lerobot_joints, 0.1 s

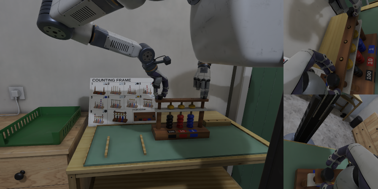R joints 74 34 -94 86 115 -83 -103, 452 -115 224, 0 0 -100, -87 49 0, 38, tips 15 20 124, 24 73 125, 6 73 125, -10 40 66, -21 39 60. L joints 75 53 -102 121 49 -41 33, 451 112 224, -1 0 -100, -65 76 1, 38, tips 15 -20 124, 24 -73 125, 7 -73 125, -10 -40 66, -21 -39 60. Torso joints 876. Base. Camera -254 295 411, 96 -13 -25, -13 -99 2
{"right_j1.pos": 74.3, "right_j2.pos": 33.6, "right_j3.pos": -93.7, "right_j4.pos": 86.1, "right_j5.pos": 114.5, "right_j6.pos": -83.1, "right_j7.pos": -103.0, "right_grip.pos": 39, "right_thumb_x.pos": 15.2, "right_thumb_y.pos": 20.4, "right_thumb_z.pos": 124.2, "right_index_x.pos": 24.0, "right_index_y.pos": 73.1, "right_index_z.pos": 125.4, "right_middle_x.pos": 6.1, "right_middle_y.pos": 73.4, "right_middle_z.pos": 125.5, "right_ring_x.pos": -9.7, "right_ring_y.pos": 40.4, "right_ring_z.pos": 65.7, "right_little_x.pos": -21.4, "right_little_y.pos": 38.8, "right_little_z.pos": 59.6, "left_j1.pos": 74.7, "left_j2.pos": 52.8, "left_j3.pos": -102.3, "left_j4.pos": 120.5, "left_j5.pos": 49.2, "left_j6.pos": -41.3, "left_j7.pos": 33.3, "left_grip.pos": 40, "left_thumb_x.pos": 15.2, "left_thumb_y.pos": -19.9, "left_thumb_z.pos": 124.2, "left_index_x.pos": 23.7, "left_index_y.pos": -73.1, "left_index_z.pos": 125.3, "left_middle_x.pos": 6.6, "left_middle_y.pos": -72.8, "left_middle_z.pos": 125.2, "left_ring_x.pos": -9.6, "left_ring_y.pos": -40.5, "left_ring_z.pos": 66.3, "left_little_x.pos": -21.3, "left_little_y.pos": -38.8, "left_little_z.pos": 59.8, "t1.pos": 876.0, "forward.pos": 0.0, "left.pos": 0.0, "turn_left.pos": 0.0}

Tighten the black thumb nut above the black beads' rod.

{"right_j1.pos": 76.2, "right_j2.pos": 27.3, "right_j3.pos": -96.8, "right_j4.pos": 82.1, "right_j5.pos": 112.2, "right_j6.pos": -92.9, "right_j7.pos": -119.3, "right_grip.pos": 40, "right_thumb_x.pos": 15.4, "right_thumb_y.pos": 19.6, "right_thumb_z.pos": 124.2, "right_index_x.pos": 24.3, "right_index_y.pos": 72.7, "right_index_z.pos": 125.5, "right_middle_x.pos": 6.1, "right_middle_y.pos": 73.3, "right_middle_z.pos": 125.7, "right_ring_x.pos": -9.8, "right_ring_y.pos": 40.6, "right_ring_z.pos": 65.4, "right_little_x.pos": -21.2, "right_little_y.pos": 38.9, "right_little_z.pos": 59.6, "left_j1.pos": 64.6, "left_j2.pos": 49.8, "left_j3.pos": -93.3, "left_j4.pos": 125.3, "left_j5.pos": 30.3, "left_j6.pos": -62.1, "left_j7.pos": 64.3, "left_grip.pos": 40, "left_thumb_x.pos": 15.2, "left_thumb_y.pos": -19.7, "left_thumb_z.pos": 124.2, "left_index_x.pos": 23.7, "left_index_y.pos": -73.2, "left_index_z.pos": 125.3, "left_middle_x.pos": 6.6, "left_middle_y.pos": -72.9, "left_middle_z.pos": 125.2, "left_ring_x.pos": -9.6, "left_ring_y.pos": -40.6, "left_ring_z.pos": 66.4, "left_little_x.pos": -21.2, "left_little_y.pos": -38.8, "left_little_z.pos": 59.9, "t1.pos": 877.4, "forward.pos": 0.0, "left.pos": -0.1, "turn_left.pos": 0.0}
